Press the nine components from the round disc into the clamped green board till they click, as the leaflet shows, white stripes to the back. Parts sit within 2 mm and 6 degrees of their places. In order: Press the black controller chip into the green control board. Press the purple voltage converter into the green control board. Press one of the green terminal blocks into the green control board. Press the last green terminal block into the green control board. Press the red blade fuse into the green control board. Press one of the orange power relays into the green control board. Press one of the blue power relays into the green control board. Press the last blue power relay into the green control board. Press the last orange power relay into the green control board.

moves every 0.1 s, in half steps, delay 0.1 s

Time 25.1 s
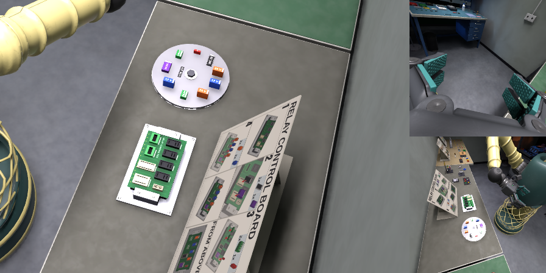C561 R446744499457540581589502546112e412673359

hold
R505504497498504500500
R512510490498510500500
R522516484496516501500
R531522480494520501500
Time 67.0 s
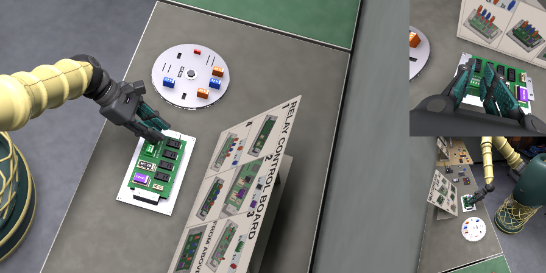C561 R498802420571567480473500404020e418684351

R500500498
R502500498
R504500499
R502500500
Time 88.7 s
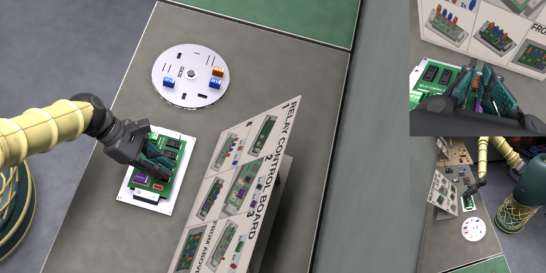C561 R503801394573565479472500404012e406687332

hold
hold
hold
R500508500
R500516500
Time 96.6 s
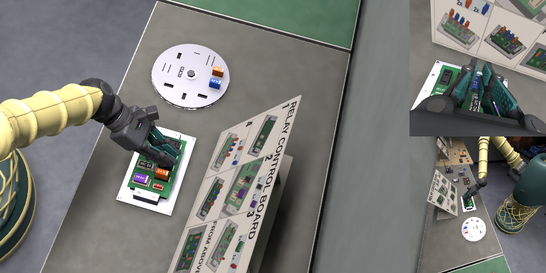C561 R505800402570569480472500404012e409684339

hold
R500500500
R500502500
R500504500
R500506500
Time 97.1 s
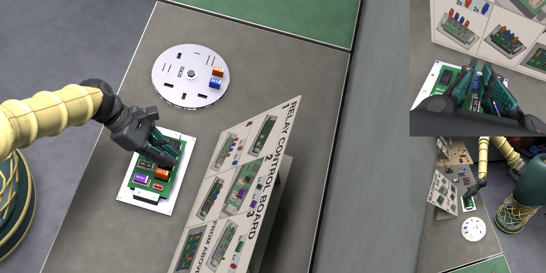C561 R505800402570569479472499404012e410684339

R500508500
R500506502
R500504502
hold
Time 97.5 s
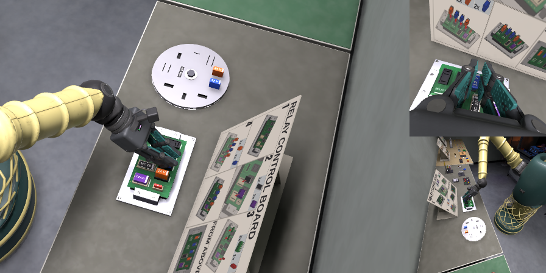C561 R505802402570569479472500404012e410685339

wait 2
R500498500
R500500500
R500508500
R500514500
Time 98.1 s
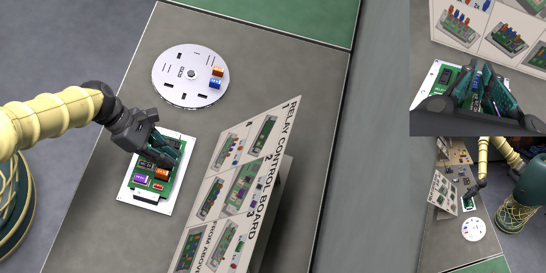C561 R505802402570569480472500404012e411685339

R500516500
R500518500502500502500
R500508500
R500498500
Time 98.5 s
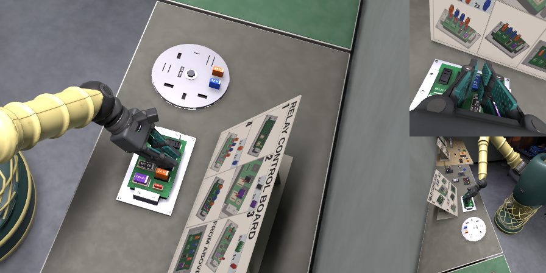C561 R505802402570568479472499404012e411685339

R500496500
hold
hold
R500498500500500500510
R500500500500500500505e501494506
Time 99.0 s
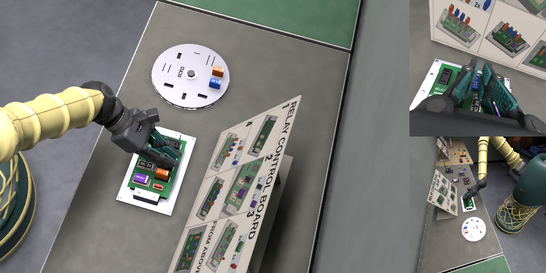C561 R505802402570569480472500404012e411685339

Re501494506
R500498502
R500486502
R500470500
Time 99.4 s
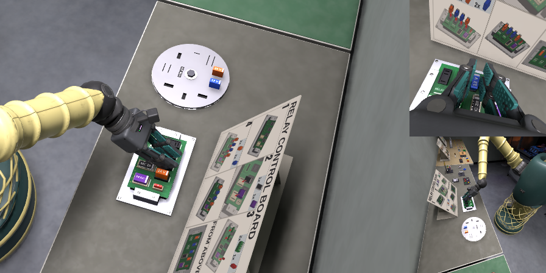C561 R505802402570569480472500404017e411684340

R498456502
R499452504
R507458516
R516468532
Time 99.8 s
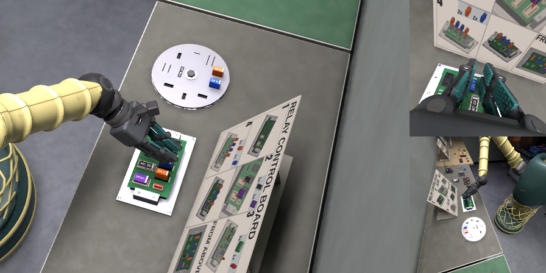C561 R505794402570569480472500404017e406680339

R527482555
R534494571498500498513
R537502582
R541506587
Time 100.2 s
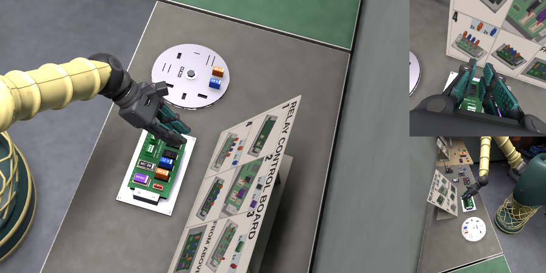C561 R511789413570569480472499404018e411677349

R544506591500498498500
R545508596501498496500
R546510598
R546512600500498498500e546518590
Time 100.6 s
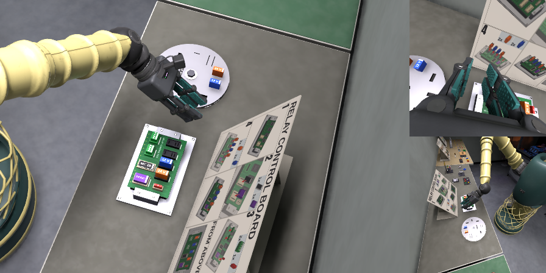C561 R520791432571568480473500404030e422680366

R543516593498498498500
R539520584
R533524566501498496500
R526526551
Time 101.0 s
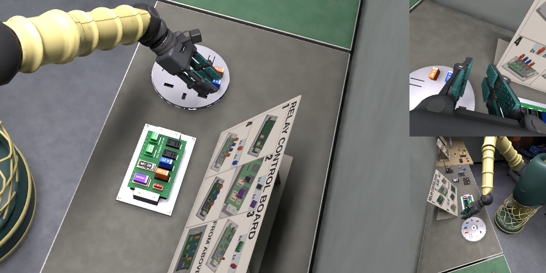C561 R530794453572567479473499404030e432685385

R518524541
R515522534
R512518527
R509512516
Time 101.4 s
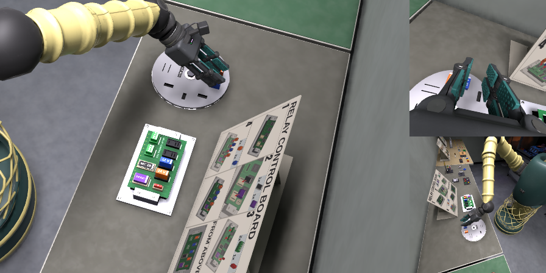C561 R535800463572566480474500404030e438691394

R504504509
hold
hold
hold
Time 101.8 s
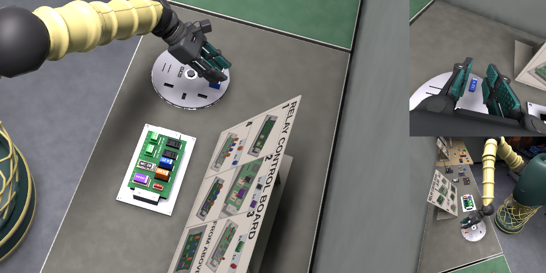C561 R536801465573566480474500403030e439692397

R500514498500500500497
R500528498500502500500
R500532500
R498524500500502500500
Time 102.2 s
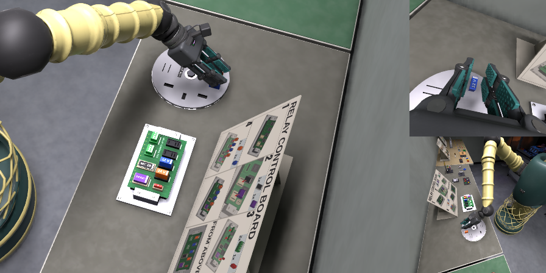C561 R536805465572566480473500404027e440694397

R498516500
R498510500
R500506500
R500504502
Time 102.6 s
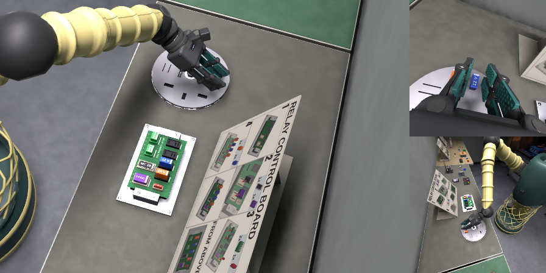C561 R536809465572566479472500404027e442696398

R500500502500500500473
hold
R500500500
hold
hold
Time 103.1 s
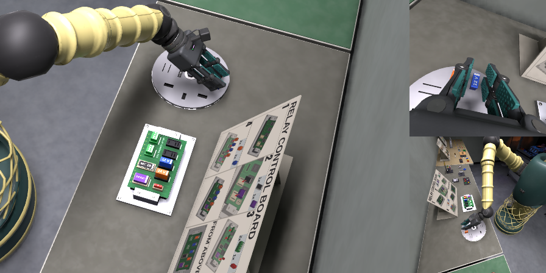C561 R536809465572566479472500404027e442697398

hold
hold
hold
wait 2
R500486500
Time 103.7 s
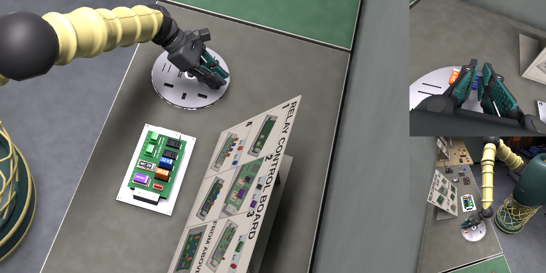C561 R536809465572566479472500404012e442697398

R498472498
R491460486
R482456469
R474458449
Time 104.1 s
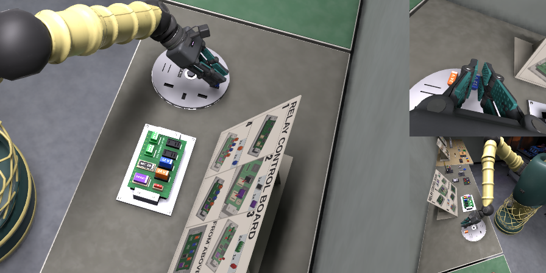C561 R535803463572566479472500404012e440693396

R467468435e464460447
R464478429
R463484426498500500500
R462490422
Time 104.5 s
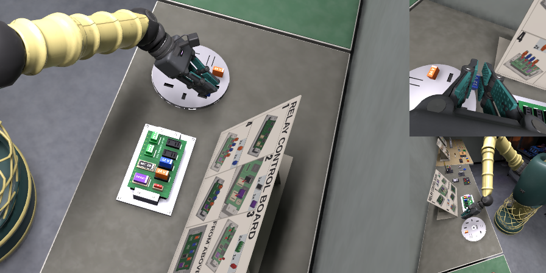C561 R527796449573566480473500404012e432685384

R458494419
R455494415
R455496415
R460502420
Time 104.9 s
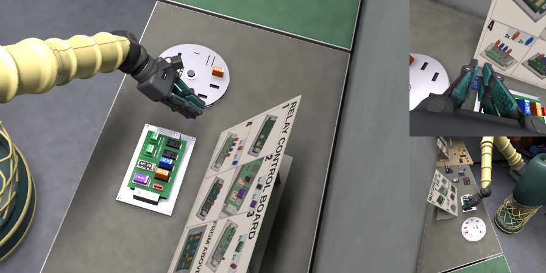C561 R518795430573565480473500404012e424681368

R464508429
R472510443
R477514456
R481516465e487502477
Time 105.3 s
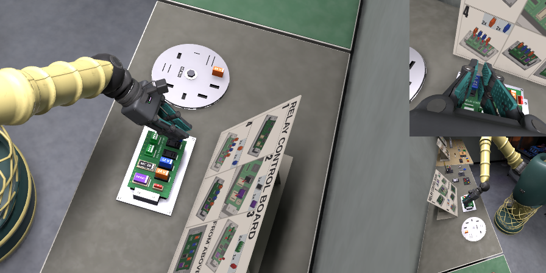C561 R511797416573565480473500404012e417681354

R484514472
R488508479
R491506484
R496504491
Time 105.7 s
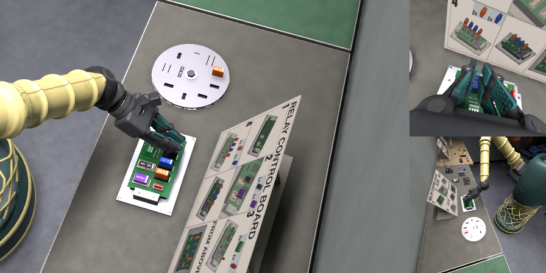C561 R507799410573565479473500404012e414681349

R498500498
hold
hold
R500502500
R502504500
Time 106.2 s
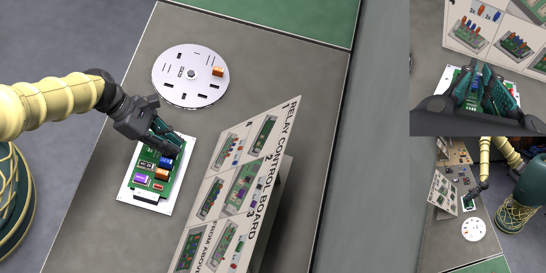C561 R507800409573566479473500404012e414682348

R502504502
R500506502
R498506502
R500506500
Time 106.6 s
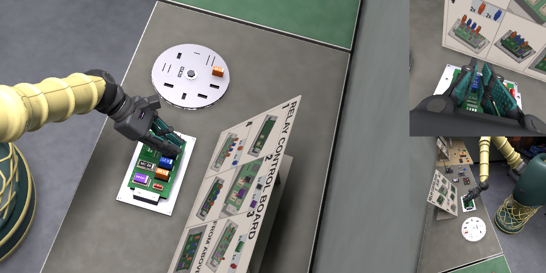C561 R507801409573566479473500404012e415682348

R500504500
hold
hold
R500508500
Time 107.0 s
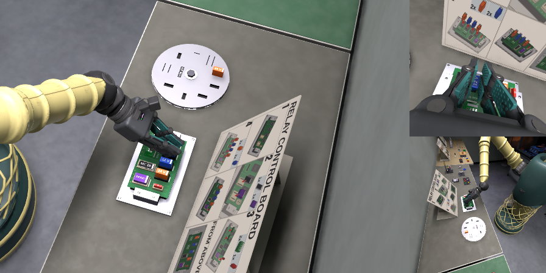C561 R507802409573566479473500404012e415683348

R500516500
R500516500
R500518500
R500508500
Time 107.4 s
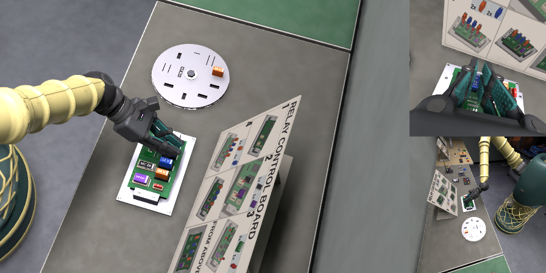C561 R507802409573565479473500404012e416684348

R500498500
R500496500
hold
hold
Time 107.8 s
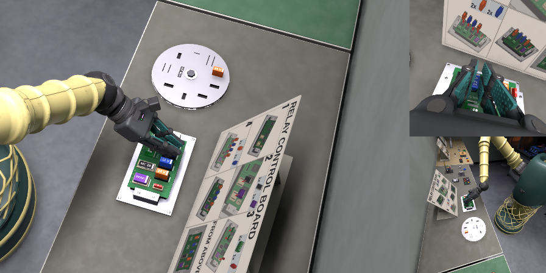C561 R507802409573566479473500404012e415683348

R500498500500500500510
R500500500500500500505
hold
R500498500
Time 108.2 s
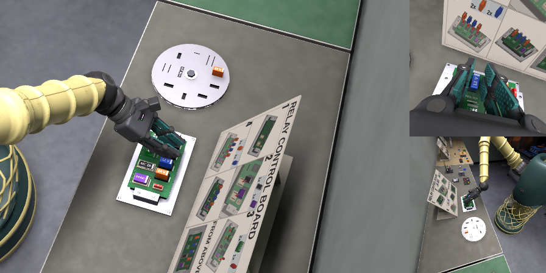C561 R507802409573566479473500404018e415683347

R500484502
R498468502
R498456502
R502452502
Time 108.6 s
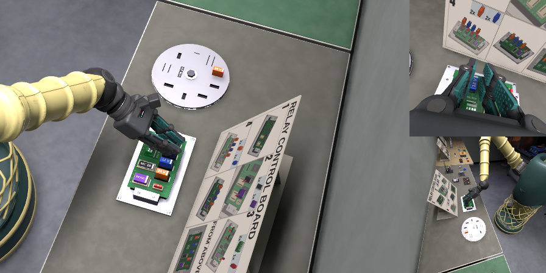C561 R507798409573566479473500404017e414682347

R509458516
R515468534
R525482555
R534494569500500500513e535494565
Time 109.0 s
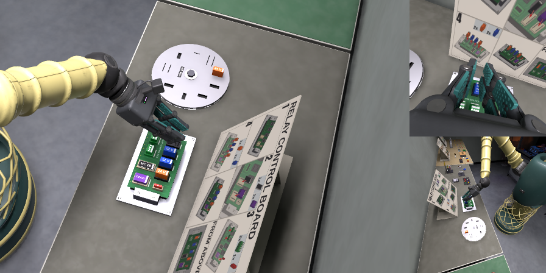C561 R509790414572566479473500404017e410677350

R539504582
R543504593
R544508598
R546508600
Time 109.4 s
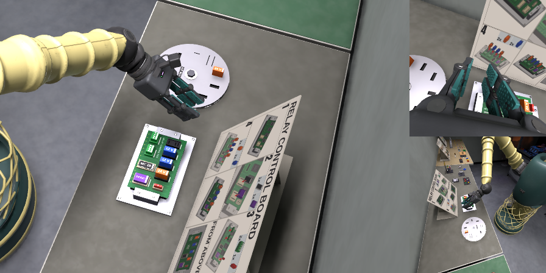C561 R519790433572566479473500404030e420677366

R546508600
R546510600500498498500
R545516596
R541522587
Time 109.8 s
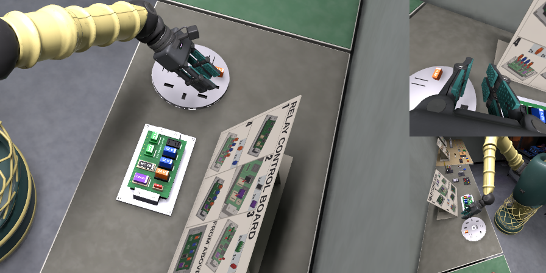C561 R529792455572566479473500404030e430682385

R533524573e529530566
R525524555e523526552
R520524541e520526539
R515524534500498500500e518524531
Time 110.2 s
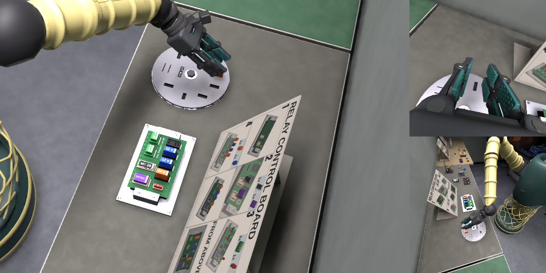C561 R536798469573566479473500404030e437689400

R512520527e511520523
R508510518
R502504509
R502500502
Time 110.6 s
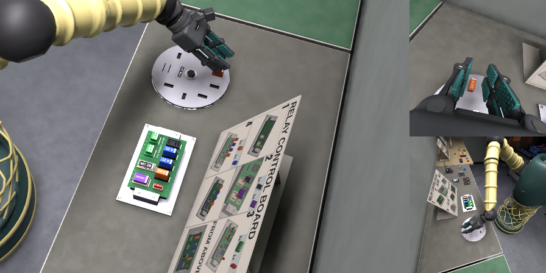C561 R538801474573566480474499404030e440694405

R500500500
hold
R500502500500500500497
R500512500
R498526500500502500500
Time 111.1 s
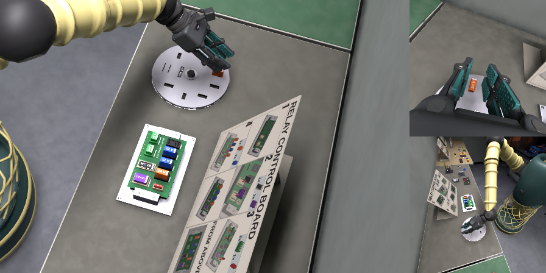C561 R538802475573566480474500404027e440694406

R498530500
R500524500
R500516500
R500512500
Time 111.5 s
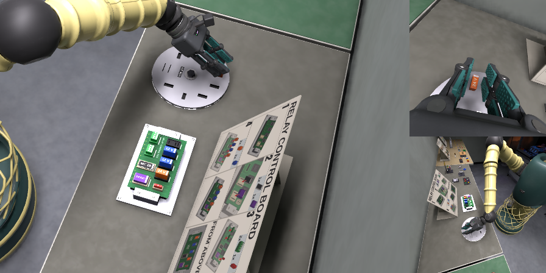C561 R538807474572566479473500404027e442697407

hold
R500502500
R498500500500500500473
hold
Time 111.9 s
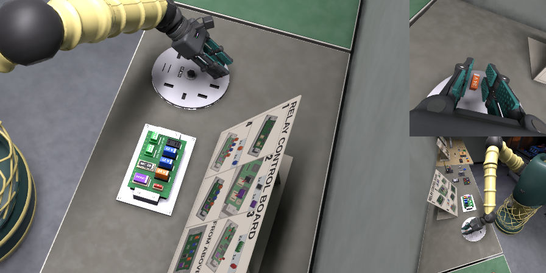C561 R538809474572566479473500404027e443698407

hold
hold
hold
hold
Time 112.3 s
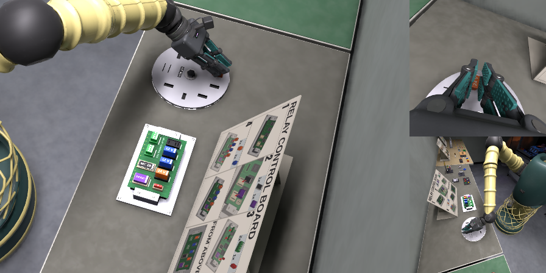C561 R538809474572566479473500404012e443698407

R500486500
R498474498
R491462486
R484458468
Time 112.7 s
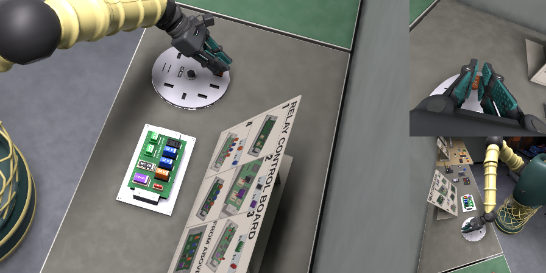C561 R538805474572566479473500404012e442697406

R474458449
R467466435
R465476427
R462486422e468466438
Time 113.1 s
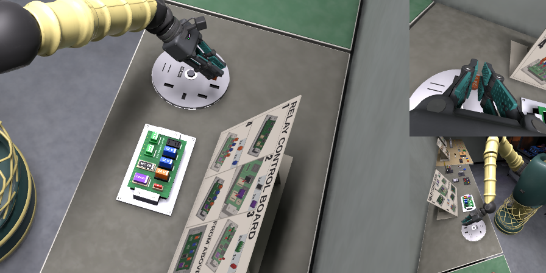C561 R532797462573566480473500404012e436689396

R461490418e467468437
R457492415
R456496411
R456498411
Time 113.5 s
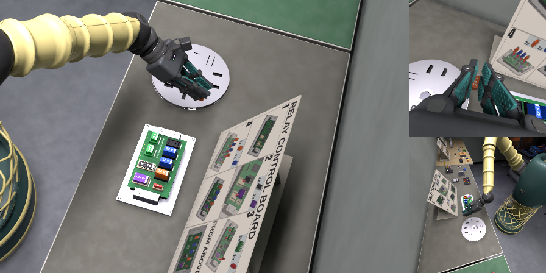C561 R523795444573566480473500404012e429682381

R457502415
R463504426
R470510440
R477514454
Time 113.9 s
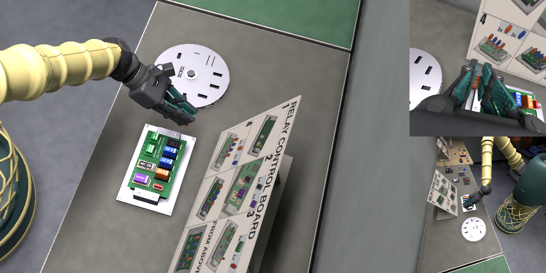C561 R514796426573566480473500404012e421679364

R481516463
R484514470
R489510477
R491506484e493498492
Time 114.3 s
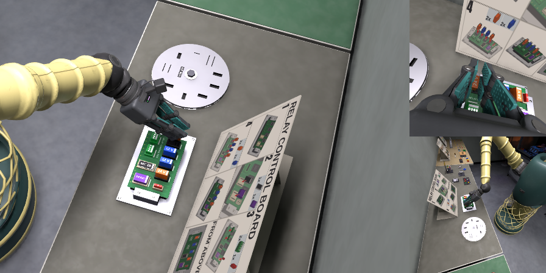C561 R510799418572566480473500404012e418680357

R496504491
hold
hold
hold
R500500502
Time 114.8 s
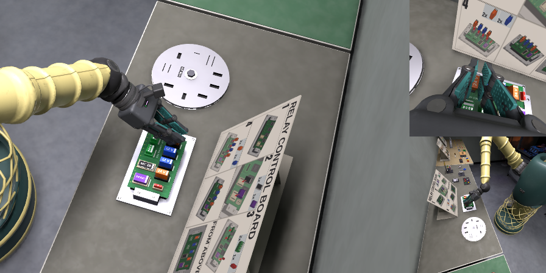C561 R509800417572566479473500404012e417680356

R500502502
R500504500
R500506500
R500508500
R500508500
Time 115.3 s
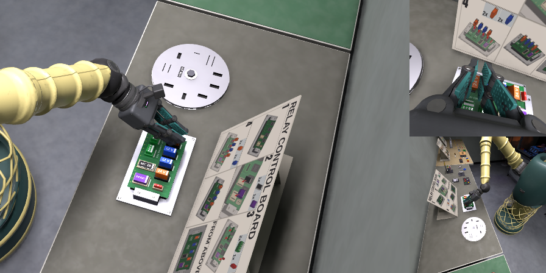C561 R509801417572566479473500404012e418681356

hold
hold
hold
hold
hold
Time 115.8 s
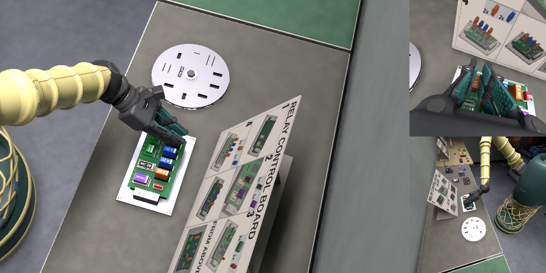C561 R509802417572566479473500404012e419682355

R500508500
R500516500
R500518500500500500500
R500518500
R500508500
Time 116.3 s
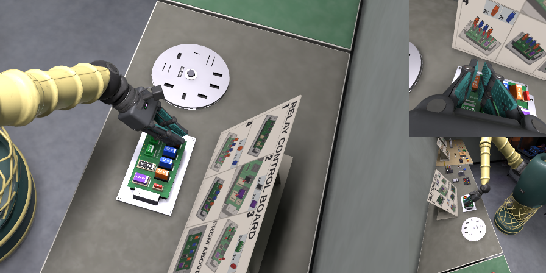C561 R509802417573565479473500404012e419682356

R500498500
R500496500
hold
hold
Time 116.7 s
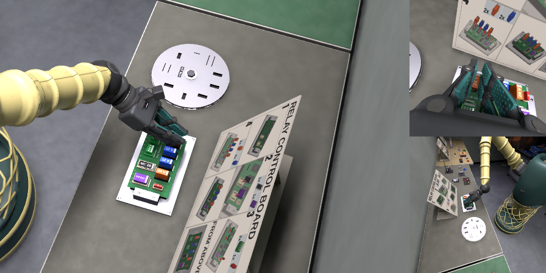C561 R509802417573566479473500404012e419682355

R500498500500500500510
R500500500500500500505
hold
R500498500
R500486500
R500470500
R494444501
